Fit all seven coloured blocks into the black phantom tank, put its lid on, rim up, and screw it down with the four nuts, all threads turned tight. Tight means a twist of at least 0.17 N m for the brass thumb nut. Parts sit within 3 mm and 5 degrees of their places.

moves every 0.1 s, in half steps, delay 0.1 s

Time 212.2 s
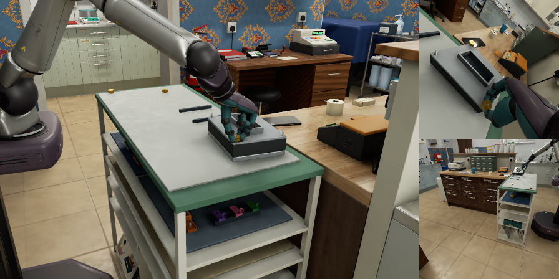C523 R517590465499600500593501536014t510532623i523562625m505561624r491541557l479541552e420496476

R496498502499614498500t515542477i498479491m500483492r499501499l500501499e480498634
R500500504499608498500t512540477i497475489m504493497
R501500506499604498500t509539477i496473488m503496498r500502499
R503498510499608498500
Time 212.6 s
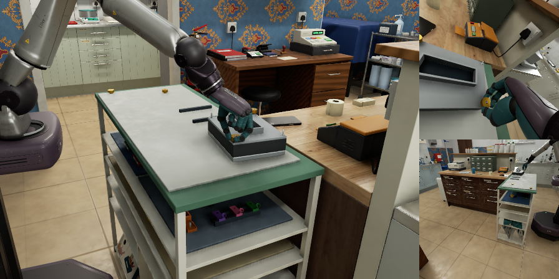C523 R516590464499600501593501463010t520534623i520567625m504552621r490542556l478542551e418497500

R507498508497614499500t503539478i500471488
R507496508497622499500
R508494507497626499500t502539478m501498499e556662627
R509496504497624499500
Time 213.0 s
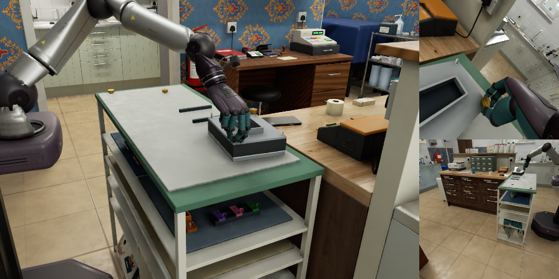C523 R516590465499600501545501411011t515535623i525566625m505555622r490543556l478542551e424519529

R508496502497612499500m501494497
R510496501497596499500t506538478i495476490m501488493
R508498498499578498500
R508496498499564498500
